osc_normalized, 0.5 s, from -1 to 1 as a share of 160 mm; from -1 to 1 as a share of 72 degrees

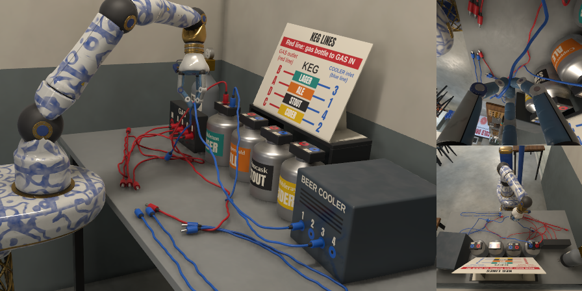R 524 72 1027, -10 -31 -95, 95 -30 0, 1, tips 0 -9 147, 7 6 148, -5 5 147. Base. Camera -202 -1406 1478, 46 83 -33, 88 -46 6

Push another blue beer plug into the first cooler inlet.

[-0.228, 0.067, 0.029, -0.020, 0.004, 0.001, 1.00, 0.000, 0.000, 0.000, 0.000, 0.000, 0.000, 0.000, 0.000, 0.000, 0.000, 0.000, 0.000]
